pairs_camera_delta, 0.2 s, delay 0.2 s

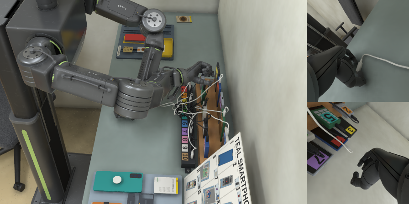R 222 -85 1320, 96 26 -6, 23 -69 69, 9, tips 14 24 90, 15 55 91, 5 36 63, -8 34 56, -18 33 50. L -113 61 1507, 4 65 76, 84 38 -38, 15, tips 15 -21 90, 14 -60 91, 6 -37 61, -8 -35 53, -17 -32 48. Base. Camera 1109, 0 -71 -71

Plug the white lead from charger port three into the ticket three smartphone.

R: position x=+0 y=+0 z=+0 rotation rx=-0.1 ry=+0.0 rz=+0.0 grip=-1 thumb thumb_x=+0 thumb_y=+0 thumb_z=+1 index index_x=+0 index_y=+0 index_z=+0 middle middle_x=+0 middle_y=+0 middle_z=+0 ring ring_x=+0 ring_y=+0 ring_z=-1 little little_x=+1 little_y=+0 little_z=-1 | L: position x=+1 y=-12 z=-12 rotation rx=+0.5 ry=-2.2 rz=-2.1 grip=-9 thumb thumb_x=+0 thumb_y=-4 thumb_z=-1 index index_x=+1 index_y=+6 index_z=-1 middle middle_x=+0 middle_y=+0 middle_z=+0 ring ring_x=+0 ring_y=+0 ring_z=+1 little little_x=+0 little_y=-1 little_z=+1 | base forward=+0 left=+0 turn_left=+0.0
